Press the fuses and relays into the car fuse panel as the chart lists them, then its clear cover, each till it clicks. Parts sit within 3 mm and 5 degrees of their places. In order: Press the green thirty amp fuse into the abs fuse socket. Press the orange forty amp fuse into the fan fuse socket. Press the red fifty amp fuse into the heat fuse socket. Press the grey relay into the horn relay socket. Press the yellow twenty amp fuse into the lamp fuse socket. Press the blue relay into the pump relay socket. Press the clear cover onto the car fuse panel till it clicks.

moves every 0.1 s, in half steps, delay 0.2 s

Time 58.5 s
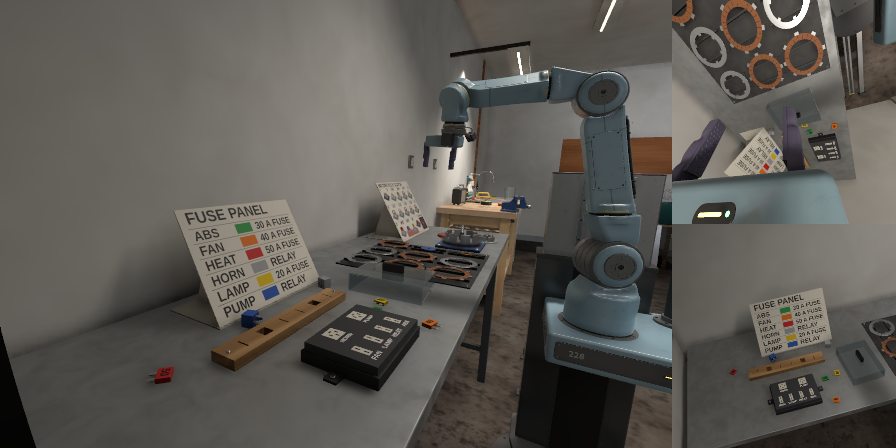C509 R585497505500599512574508433072e657451460

hold
B503500500
B512500500
B524500500
B537500501
B546499501
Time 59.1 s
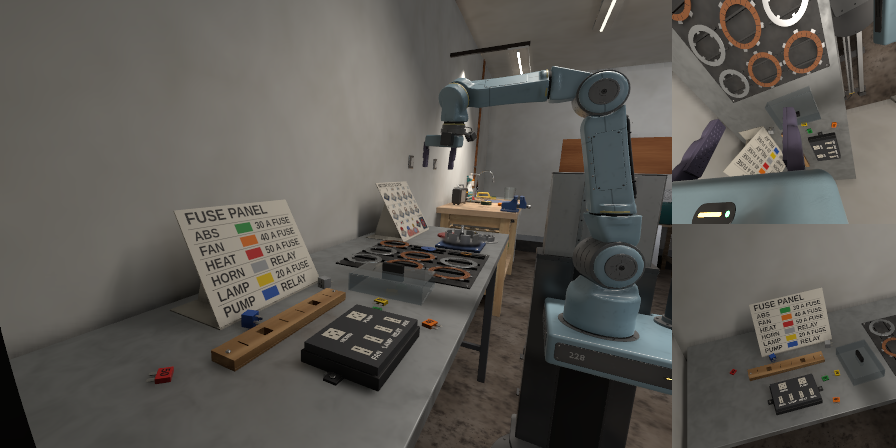C509 R582497501500599512574508433072e654451456

B553499501
B559500501
B562499501
B562499500
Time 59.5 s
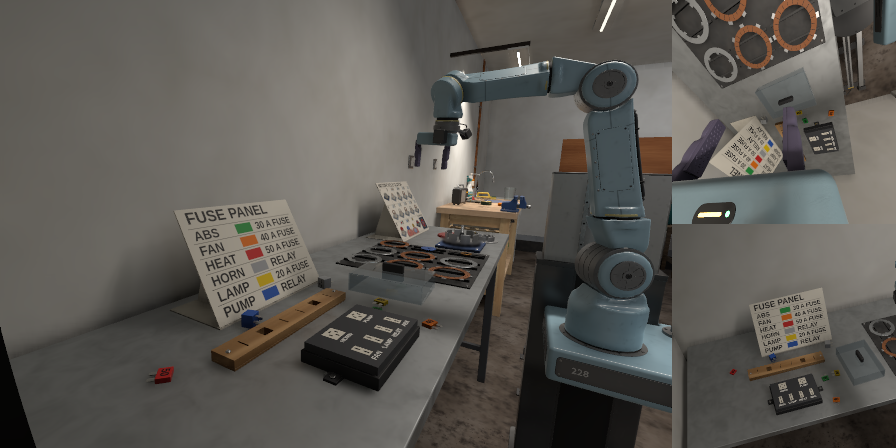C509 R570497481500599512574508433072e642451437

B560500500
B556499501
B548499501
B539500501
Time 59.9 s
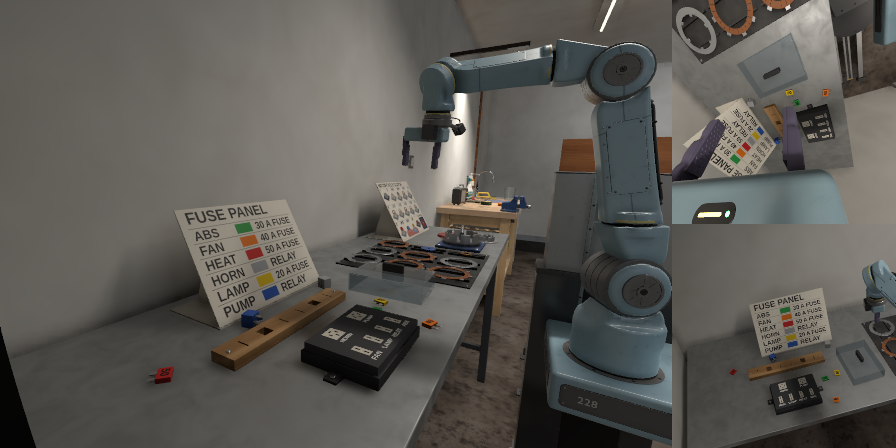C509 R558497460500599512574508433072e632451419

B530499500
B518499500
hold
hold
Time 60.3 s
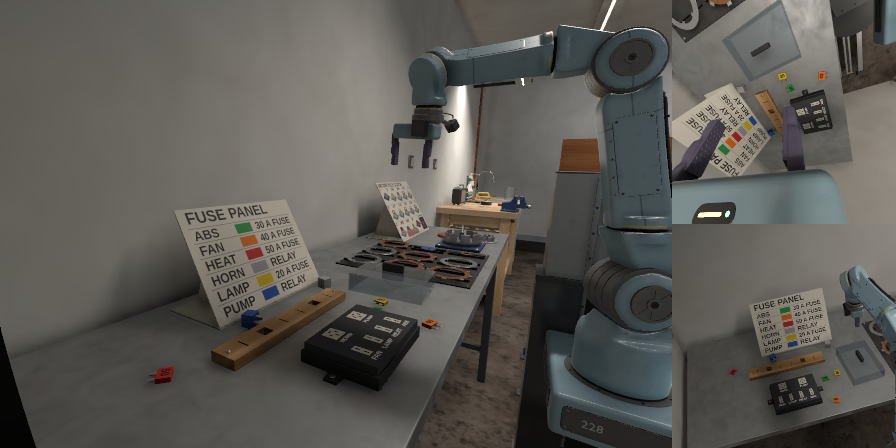C509 R549497447500599512574508433072e622451404

hold
hold
hold
hold
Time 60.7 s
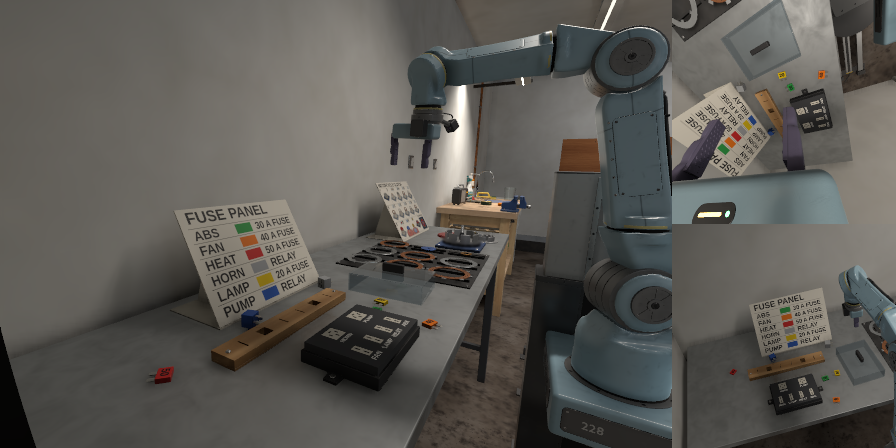C509 R549497446500599512574508433072e622451402

R491514489501504503464
R484530477501510506500
R477546470502522508500
R474558466500532514500
R470570461497540519500
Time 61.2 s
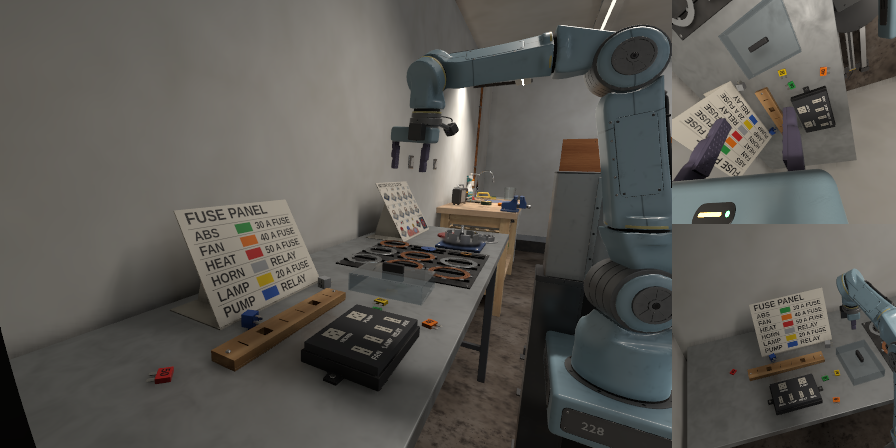C509 R547500444498599513571510431059e622451402

R470580461496544521500
R469586463495546523500
R473586465492546523500
R476586467490548522500
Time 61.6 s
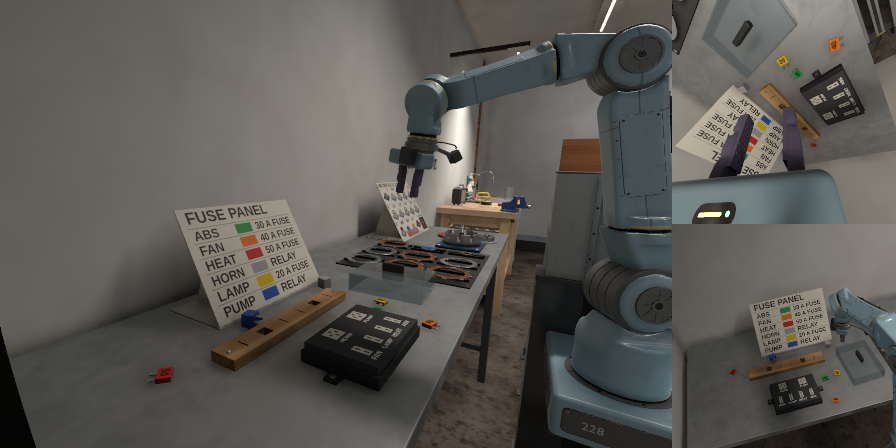C509 R541515436489599513547517413036e622451400

R477588470490548522500
R477590473490548522500
R480586475490548522500
R483588479490550522500
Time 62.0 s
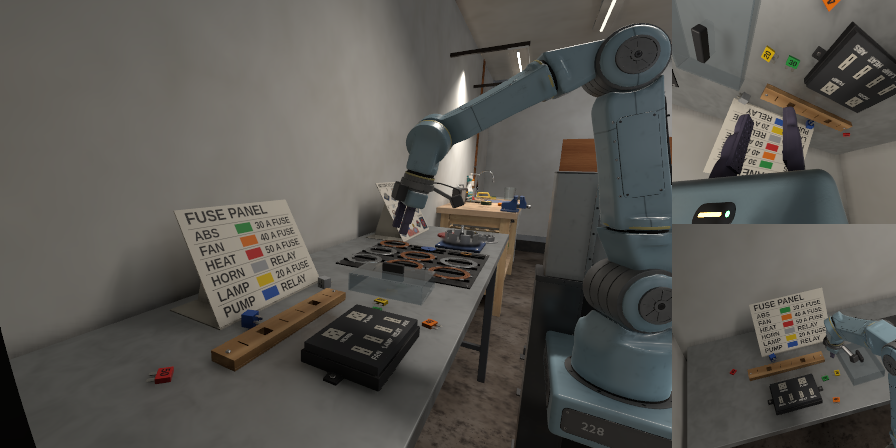C509 R535537428476596513506515401036e616452399

R486586481490548522500
R488584485490542519500
R491584489492536516500
R493568496496522509500
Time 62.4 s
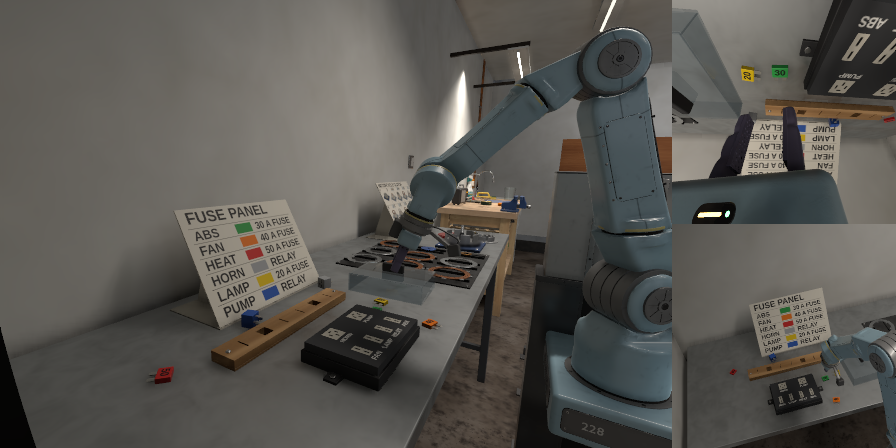C509 R531556423466592516469505405036e605455397

R498544499499508504500
R502524501
R500510500
hold
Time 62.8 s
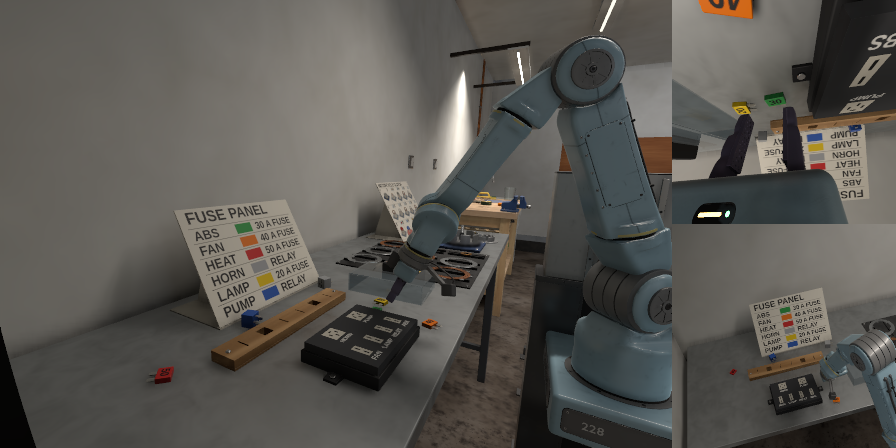C509 R530570422462591519456500410036e596458395

hold
R500500500
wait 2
R492504504502500504500
R483506508503500507500
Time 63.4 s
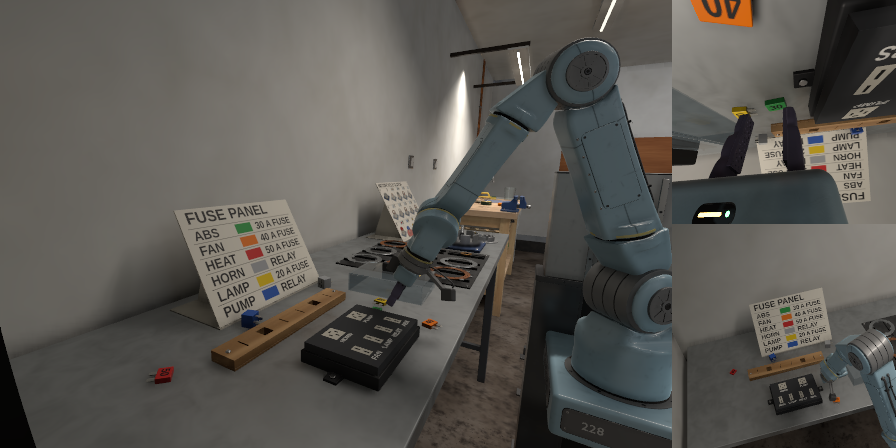C509 R530570422462591519456500410036e596459395

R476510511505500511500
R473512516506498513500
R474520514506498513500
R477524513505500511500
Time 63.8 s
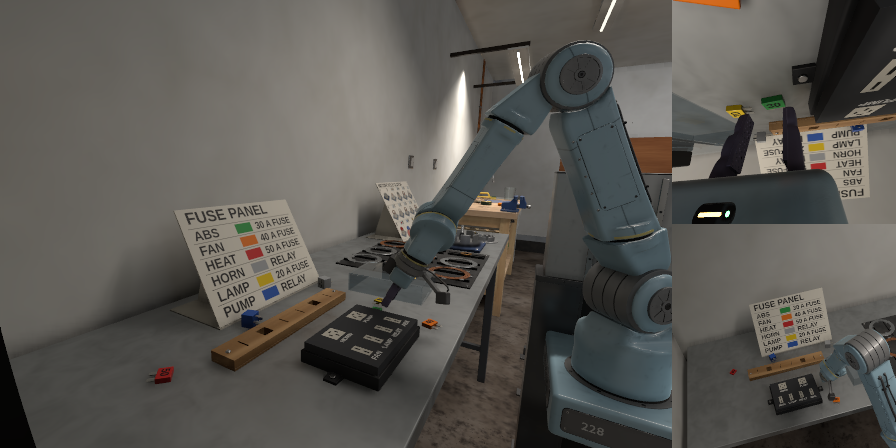C509 R526572424457588521456500410036e591461395

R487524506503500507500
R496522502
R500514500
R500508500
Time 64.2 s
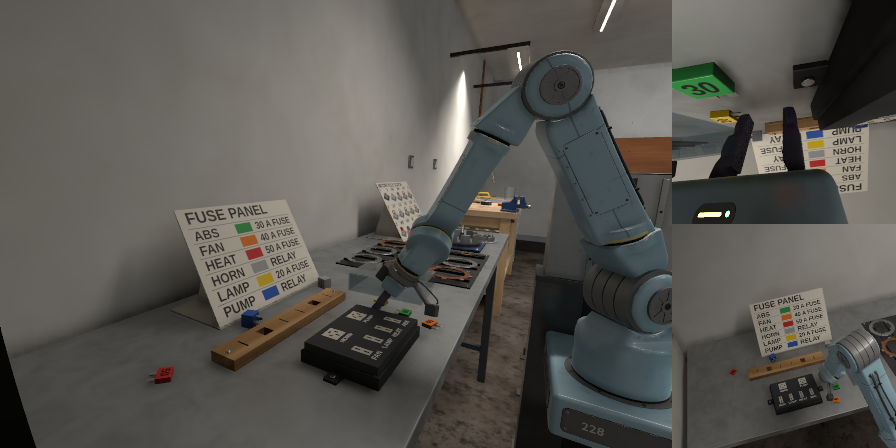C509 R522576426451584523457500410036e586464395

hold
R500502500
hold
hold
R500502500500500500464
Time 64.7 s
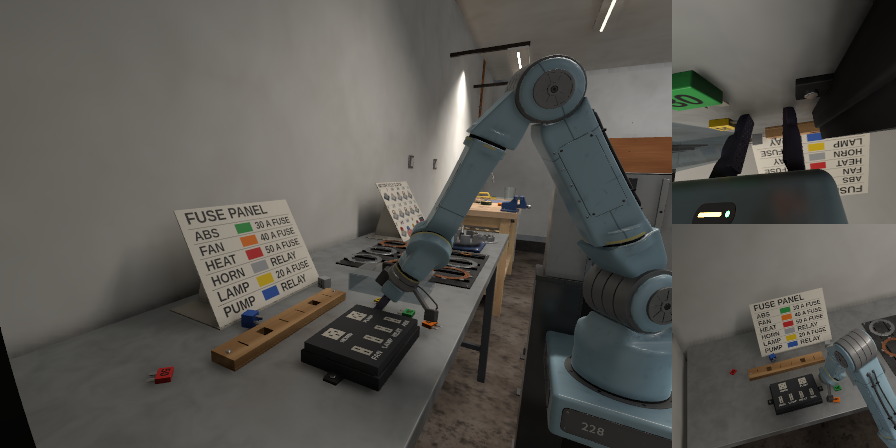C509 R522578426451584524457500410036e584465395

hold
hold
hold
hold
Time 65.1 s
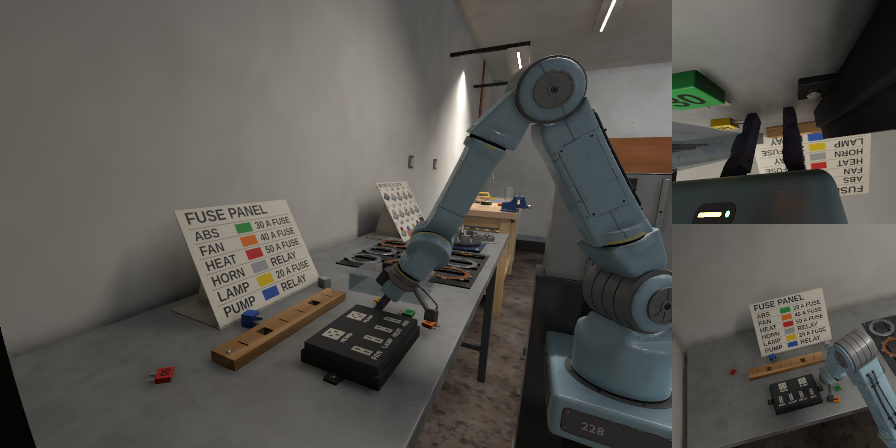C509 R523578427451584524457500410016e584465395

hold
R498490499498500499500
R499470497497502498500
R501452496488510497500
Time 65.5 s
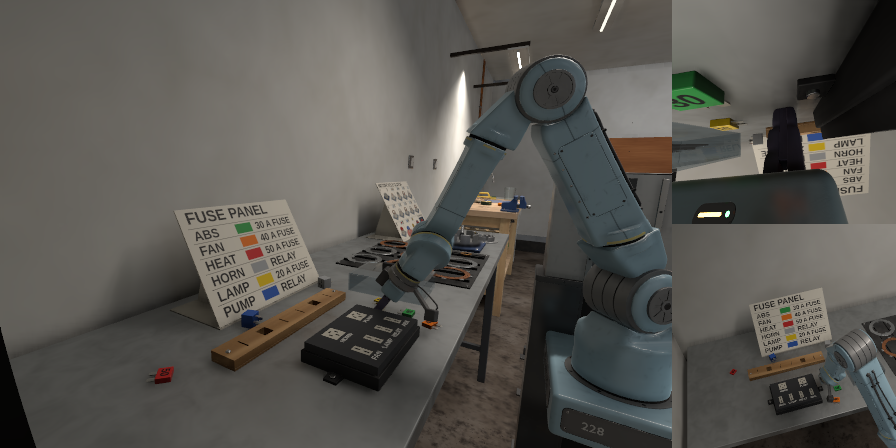C509 R522578427451584524457500410000e584465395

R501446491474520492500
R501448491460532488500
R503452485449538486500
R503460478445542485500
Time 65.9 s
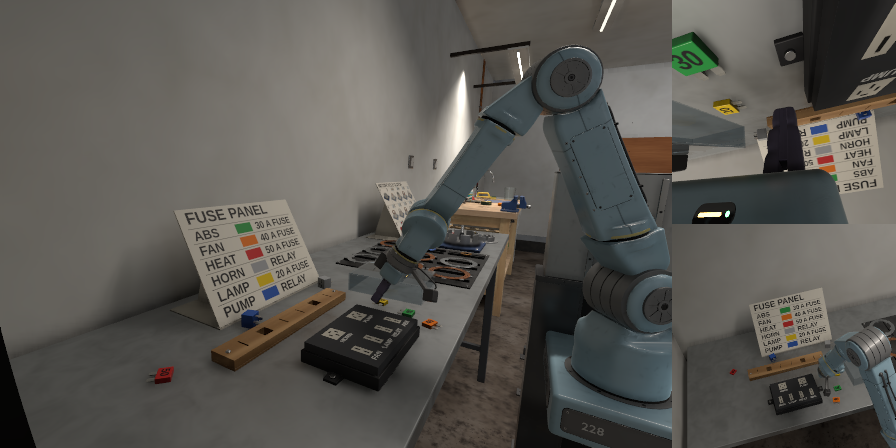C509 R522568425457589517447490416000e592460398

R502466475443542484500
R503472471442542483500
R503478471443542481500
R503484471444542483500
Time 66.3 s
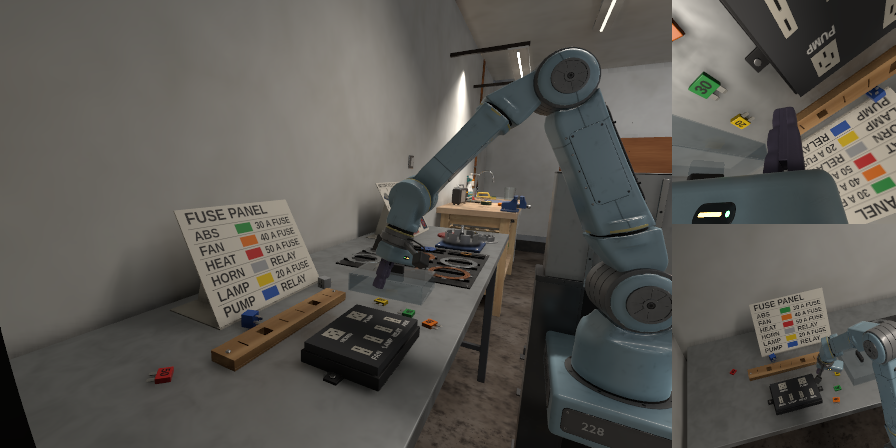C509 R523559420469594487420467450000e599458410

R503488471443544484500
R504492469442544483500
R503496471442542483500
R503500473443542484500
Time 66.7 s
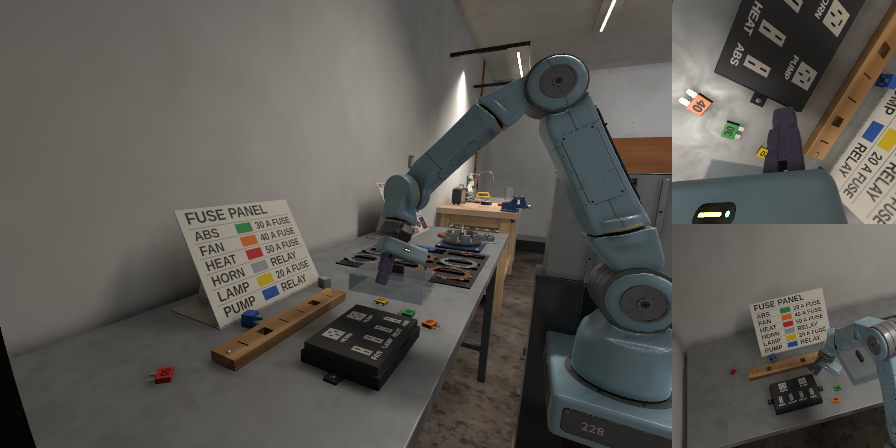C509 R524556414472588462407465488000e598459413

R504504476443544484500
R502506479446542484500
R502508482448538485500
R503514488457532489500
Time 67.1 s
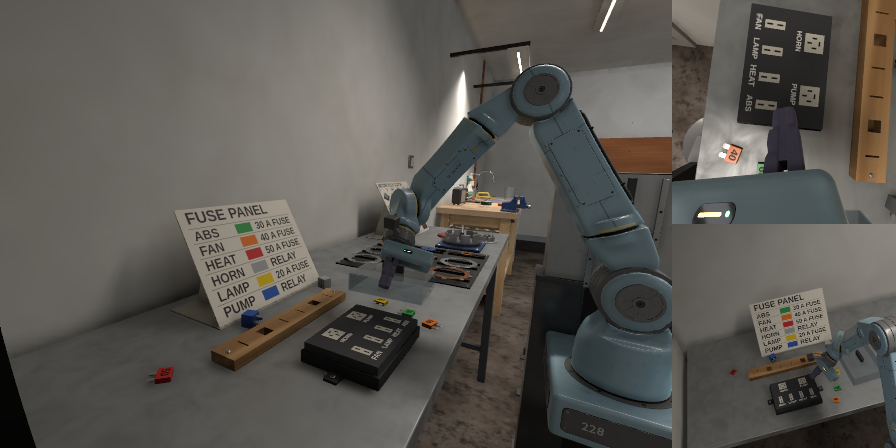C509 R524556408464567436408484536000e595462421

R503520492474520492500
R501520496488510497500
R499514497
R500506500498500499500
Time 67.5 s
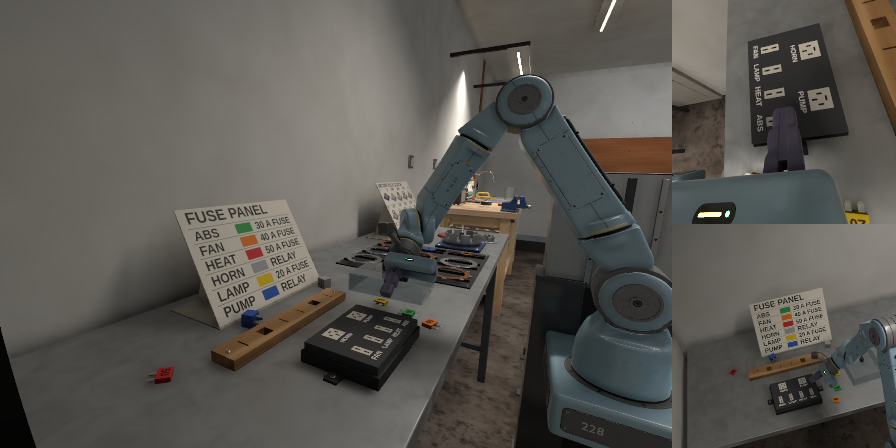C509 R525560406456555429415499552000e592465425

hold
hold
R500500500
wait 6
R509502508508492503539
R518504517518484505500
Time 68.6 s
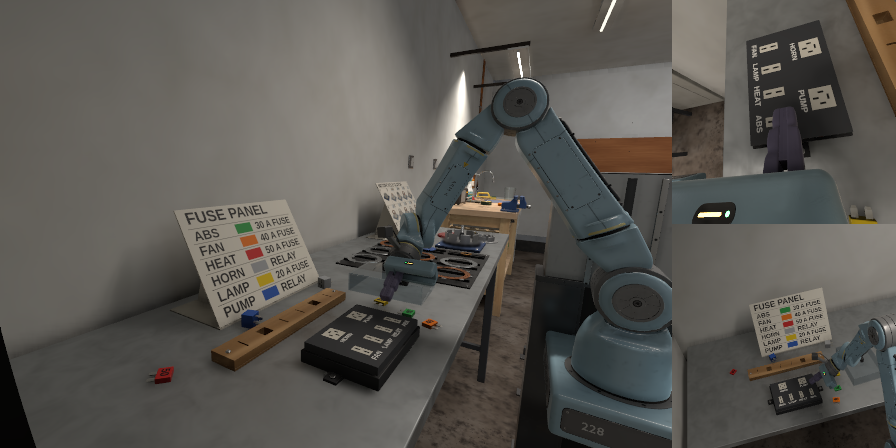C509 R525561406456554429415500553000e591466426

R521504519529474507500
R522506517538464508500
R525508521547458509500
R526506522550456511500
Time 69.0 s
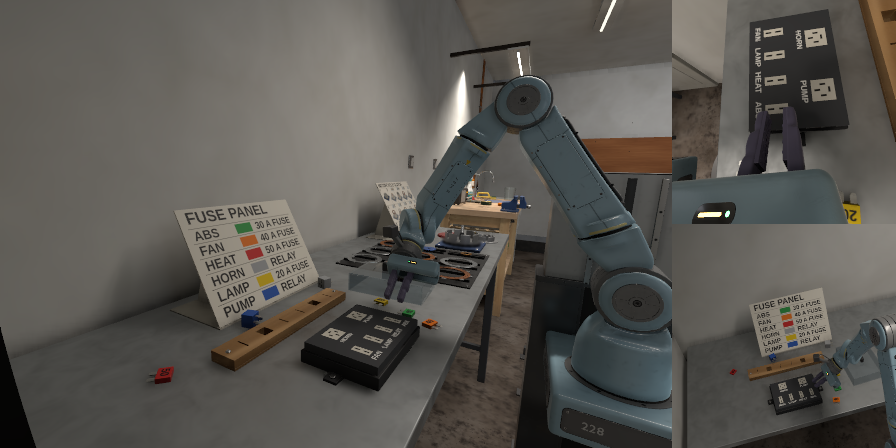C509 R528562409464564432408489538029e593464424

R528506523552452512500
R528508523553452511500
R526510522553452511500
R526512522554452512500
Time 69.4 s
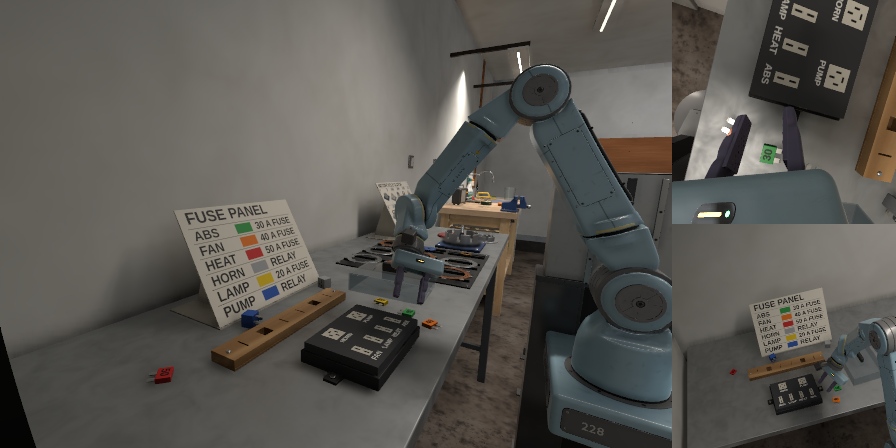C509 R534563413477582447403475504039e596461419

R525514521552452512500
R524514518552452512500
R522516517553454511500
R519518515552456512500
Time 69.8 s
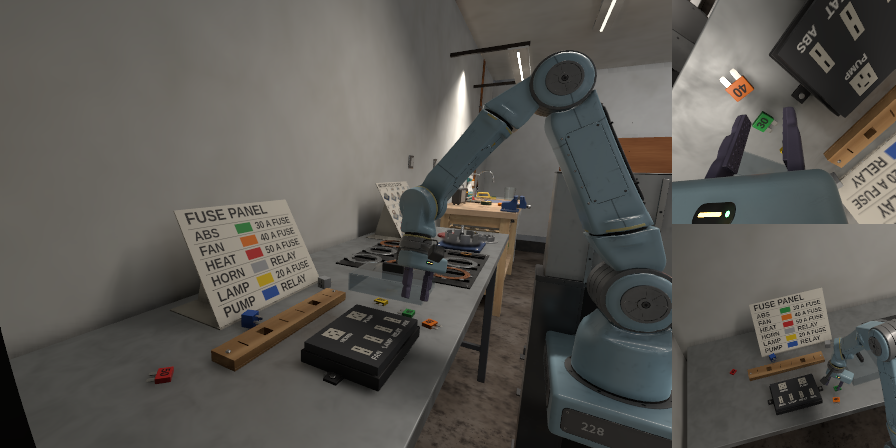C509 R540566419483596480415475453039e602457409

R514520512547458512500
R511518509539464509500
R507520507530474505500
R505520503517486504500
